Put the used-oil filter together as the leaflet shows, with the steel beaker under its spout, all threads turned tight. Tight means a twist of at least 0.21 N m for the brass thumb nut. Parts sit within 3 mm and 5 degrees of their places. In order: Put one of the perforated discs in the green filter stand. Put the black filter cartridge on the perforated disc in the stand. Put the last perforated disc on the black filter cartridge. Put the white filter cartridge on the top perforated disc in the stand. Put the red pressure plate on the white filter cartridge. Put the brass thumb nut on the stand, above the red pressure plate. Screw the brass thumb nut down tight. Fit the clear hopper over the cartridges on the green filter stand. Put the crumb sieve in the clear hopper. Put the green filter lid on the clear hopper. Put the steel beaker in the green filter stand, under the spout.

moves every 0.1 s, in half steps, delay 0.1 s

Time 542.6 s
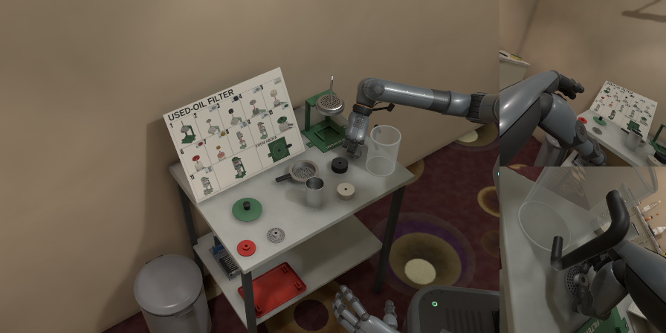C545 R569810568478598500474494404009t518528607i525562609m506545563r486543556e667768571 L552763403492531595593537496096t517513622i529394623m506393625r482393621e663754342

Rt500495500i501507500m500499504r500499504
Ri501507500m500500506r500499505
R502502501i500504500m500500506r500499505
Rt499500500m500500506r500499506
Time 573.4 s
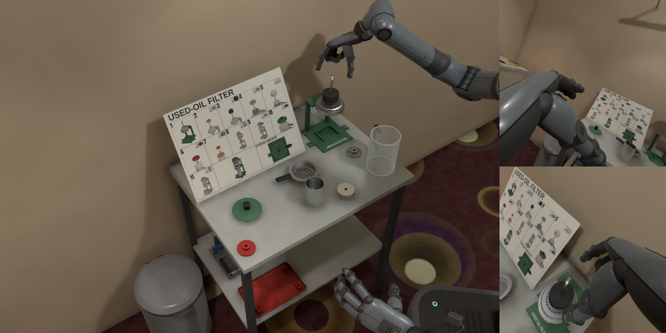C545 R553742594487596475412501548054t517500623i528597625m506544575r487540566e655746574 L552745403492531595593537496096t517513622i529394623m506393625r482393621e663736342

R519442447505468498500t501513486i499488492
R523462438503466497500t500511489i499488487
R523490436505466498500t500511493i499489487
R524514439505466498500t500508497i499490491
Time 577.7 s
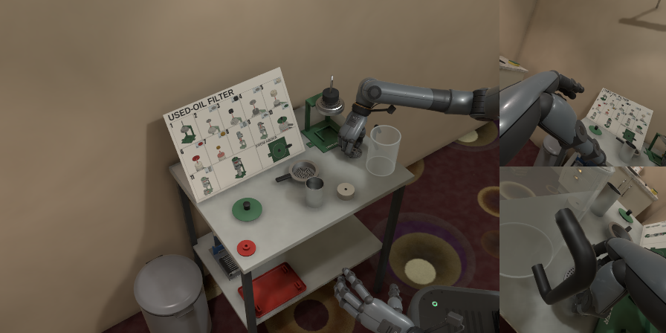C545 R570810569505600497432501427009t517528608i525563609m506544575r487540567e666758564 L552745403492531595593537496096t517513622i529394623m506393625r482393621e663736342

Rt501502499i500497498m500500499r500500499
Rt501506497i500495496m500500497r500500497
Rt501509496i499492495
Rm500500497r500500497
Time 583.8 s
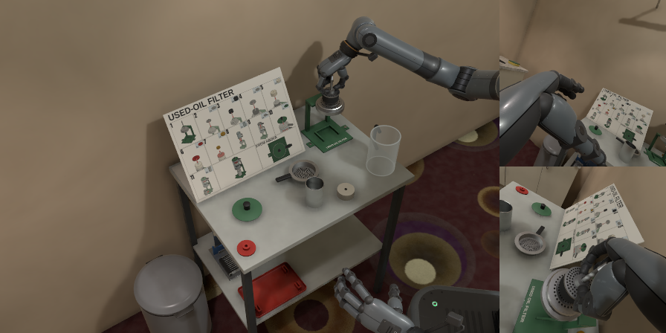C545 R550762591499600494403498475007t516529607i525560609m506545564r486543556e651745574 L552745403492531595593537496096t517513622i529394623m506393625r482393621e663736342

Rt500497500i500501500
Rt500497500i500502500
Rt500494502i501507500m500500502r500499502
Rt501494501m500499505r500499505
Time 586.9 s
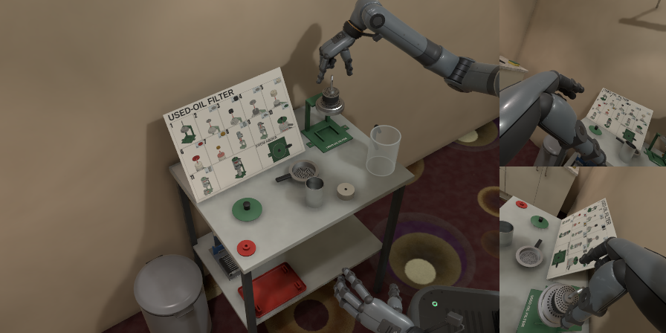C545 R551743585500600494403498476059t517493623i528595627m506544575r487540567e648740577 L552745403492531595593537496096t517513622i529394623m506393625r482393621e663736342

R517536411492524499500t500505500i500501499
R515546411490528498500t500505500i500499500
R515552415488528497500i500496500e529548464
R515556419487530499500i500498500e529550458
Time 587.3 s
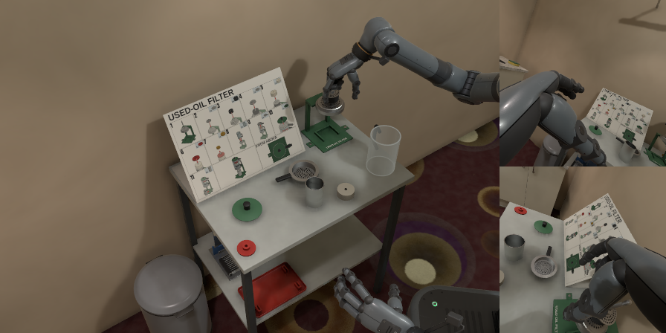C545 R555751566500599488400499493049t517501624i528591625m506544575r487540567e656749572 L552745403492531595593537496096t517513622i529394623m506393625r482393621e663736342

R515560421489532500500t500505500i500496500
R516564424489532500500t499501500i500501500
R514568428489532500500
R512572431489530500500t500498500
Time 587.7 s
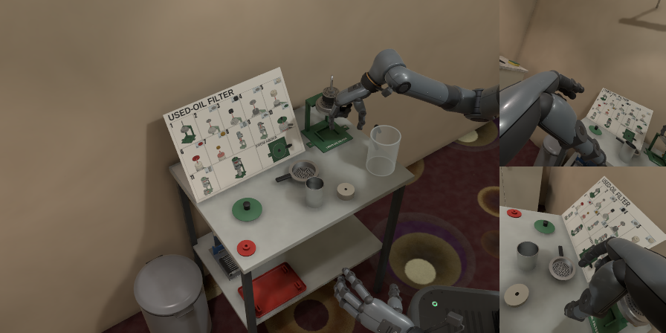C545 R558764548496598480402500518043t517505624i527587625m506544575r487540567e663760562 L552745403492531595593537496096t517513622i529394623m506393625r482393621e663736342

R511576435488530502500
R510578441490528502500
R509576449492524503500
R504564465495518502500
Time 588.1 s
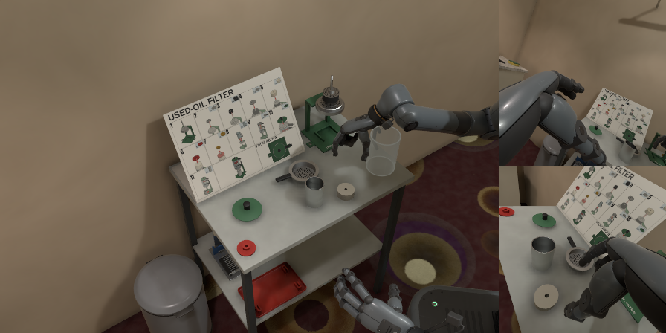C545 R561780533490596474408502540046t517504624i527588625m506544575r487540567e671767550 L552745403492531595593537496096t517513622i529394623m506393625r482393621e663736342

R500546480497512501500
R499524493
hold
R502500501
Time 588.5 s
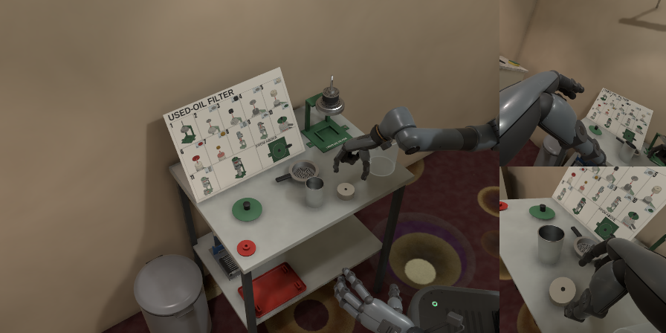C545 R561790528487595472413502549046t517504624i527588625m506544575r487540567e675770544 L552745403492531595593537496096t517513622i529394623m506393625r482393621e663736342

hold
R500502500
R497516497
R494530493
R493542491
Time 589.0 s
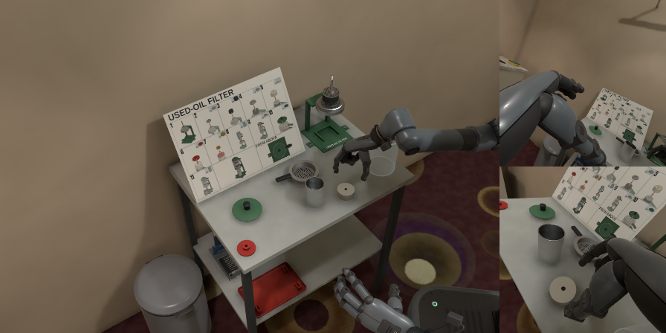C545 R561792527487595473413502549046t517504624i527588625m506544575r487540567e675770543 L552745403492531595593537496096t517513622i529394623m506393625r482393621e663736342

R494550489
R494546489
R495536491
R497526492
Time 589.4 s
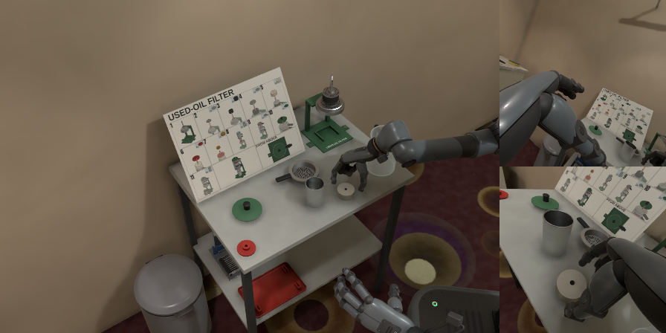C545 R559801525487595473413502549046t517504624i527588625m506544575r487540567e675771541 L552745403492531595593537496096t517513622i529394623m506393625r482393621e663736342

R499520493
R499512497
hold
hold
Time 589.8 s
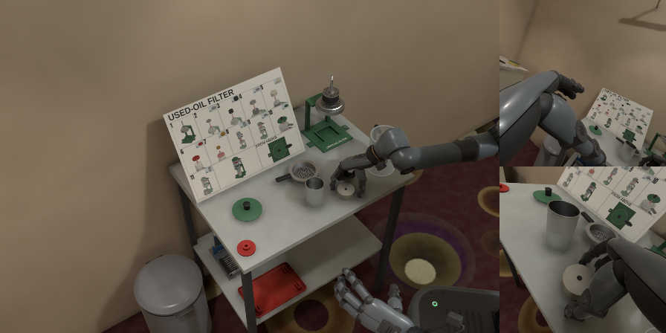C545 R559806524487595473413502549046t517504624i527588625m506544575r487540567e675772539 L552745403492531595593537496096t517513622i529394623m506393625r482393621e663736342

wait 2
Rt500502500i500498500
Rt500507500i499492500
Rt500511500i499489500
Rt500511500i499489500
Rt500509500i500495500
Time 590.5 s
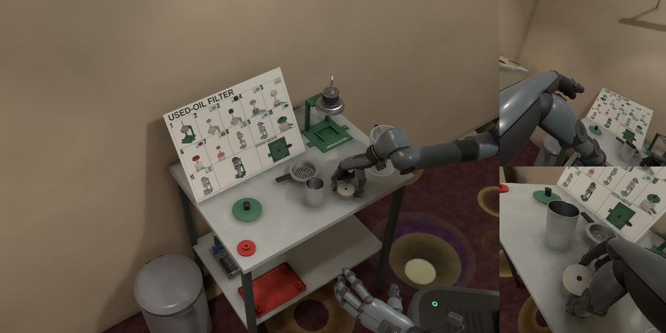C545 R559806524487595473413502549034t517511624i527580625m506544575r487540567e675772539 L552745403492531595593537496096t517513622i529394623m506393625r482393621e663736342

Rt500507500i500495500
Rt500503500i499492499
Rt501517497i498477494m500500497r500500497
Rt503532491i497464487
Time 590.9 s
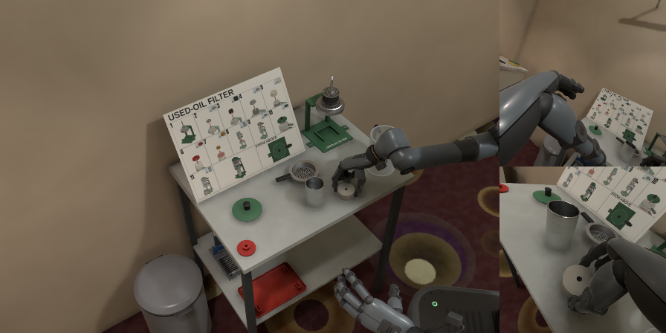C545 R559806524487595473413502549029t517515624i526576625m506544575r487540567e675772539 L552745403492531595593537496096t517513622i529394623m506393625r482393621e663736342

Rt504537489i497463486m500500497r500500497
Rt506540488i497462485m500500497r500500497
R500498500t507537489i497463486m500500497r500500497
R500496500t507533491i497467488m500500497r500500497
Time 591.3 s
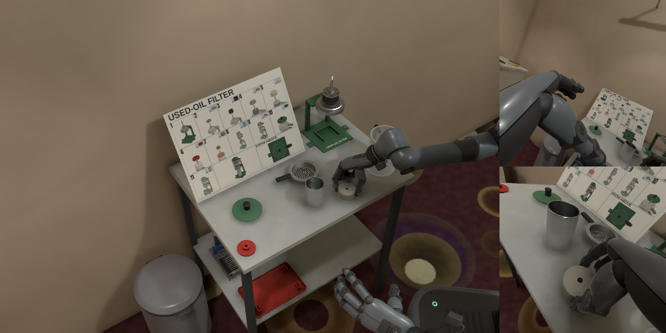C545 R559806524487595472413502549026t514516623i526574625m506544571r487540562e675772539 L552745403492531595593537496096t517513622i529394623m506393625r482393621e663736342

R500488500t507527494i498472492m500500497r500500497
R500480500t507520497i498478495m500500497
R500474500t506515498i498483497m500500497r500501497
R500472500t505511499i499486498m500500497
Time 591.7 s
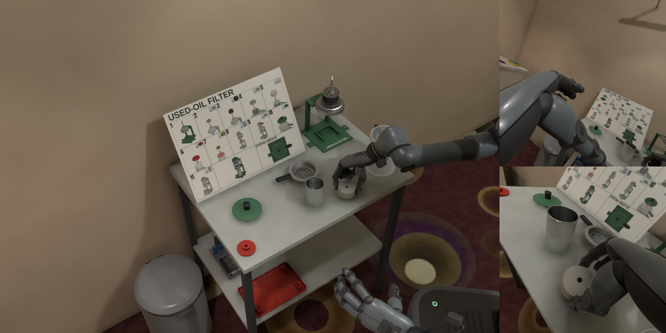C545 R559803524487595473413502549027t515515624i526575625m506544567r487540559e675772539 L552745403492531595593537496096t517513622i529394623m506393625r482393621e663736342

R500476500498500499500t503509499i499490498m500500497
R500482500t502508499i499491498m500501498r500501499
Rt502512498i499488497
R500496500t502518497i498483496r500501499
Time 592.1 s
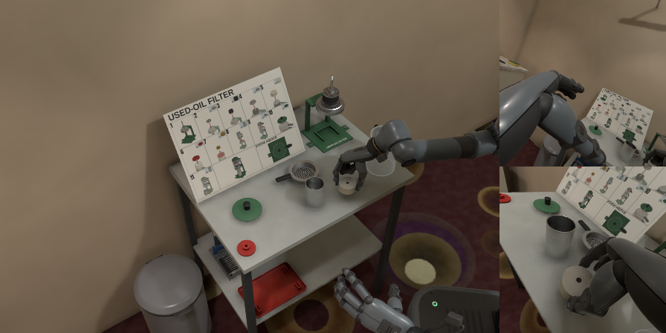C545 R559798524487595472413503549029t517513624i526574625m506544564r487542557e674772540 L552745403492531595593537496096t517513622i529394623m506393625r482393621e663736342

Rt503527495i498475493r500501500
Rt503532492i497470490
R499496502
R499480508500498500500t505530494i498472491e495494515
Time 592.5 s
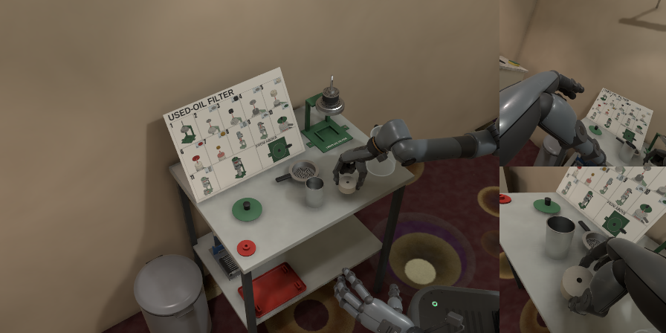C545 R559798524487595472413503549028t515515623i526574625m506545564r486543557e674772540 L552745403492531595593537496096t517513622i529394623m506393625r482393621e663736342

R495458515500494500500t506527495i498473492
R491436531500490500500t506524496i498476493
R488422547500486500500t505520497i498480495r500500499
R485416559500484500500t505517498i499483496
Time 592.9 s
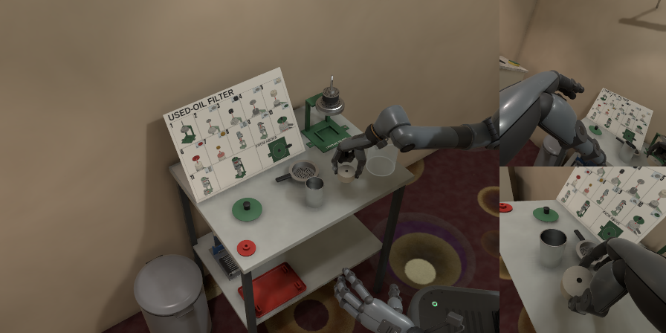C545 R557787529488595471410502544028t516514624i526574625m506545564r486543557e671770545 L552745403492531595593537496096t517513622i529394623m506393625r482393621e663736342

R485418565500482500500t504515498i498485497
R486420568501482498500
R488422569501484498500t503521497i498481496
R487424571500484500500t503523496i498478494
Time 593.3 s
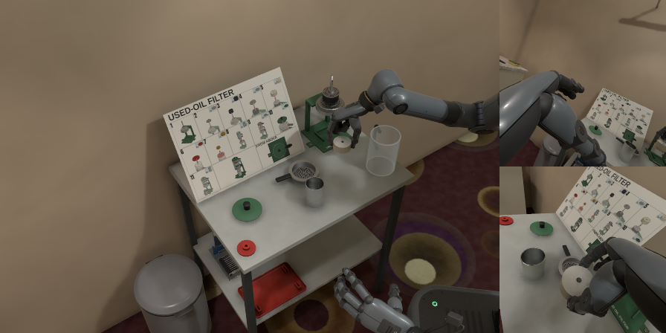C545 R554769543493595470405503531029t517514624i526574625m506545564r486543556e663764556 L552745403492531595593537496096t517513622i529394623m506393625r482393621e663736342

R488426573500484500500t503524496
R489428576502484501500t503522496
R491428577502486501500t503521497i498479495
R491432577500492500500i498480495
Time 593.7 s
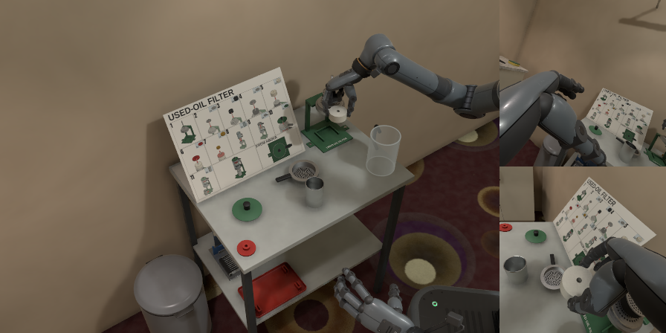C545 R552753560496595470402502519028t517514624i526574625m506545564r486543556e655756565 L552745403492531595593537496096t517513622i529394623m506393625r482393621e663736342

R493432577t503520497
R495434581i498481495
R497440582
R499450578
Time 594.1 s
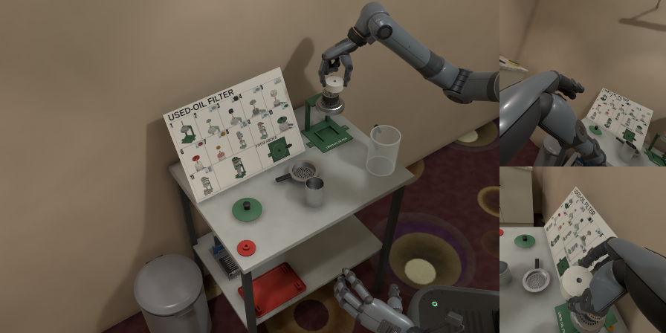C545 R550739577497595470401503516029t516514624i526574625m506545564r486543556e647746572 L552745403492531595593537496096t517513622i529394623m506393625r482393621e663736342

R502462571
R502486551
R502510531
R502526516
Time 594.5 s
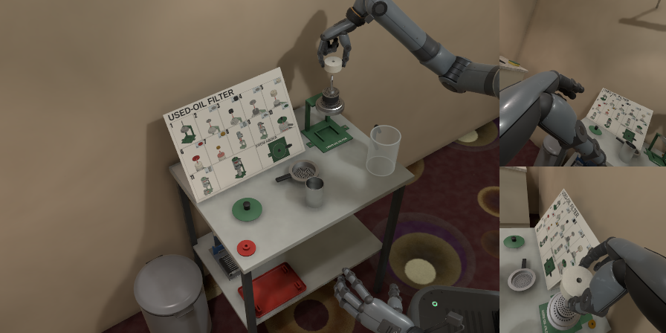C545 R550733591498595470401503516029t516514624i526574625m506545564r486543556e644738576 L552745403492531595593537496096t517513622i529394623m506393625r482393621e663736342

R500534504
R500524500
hold
hold
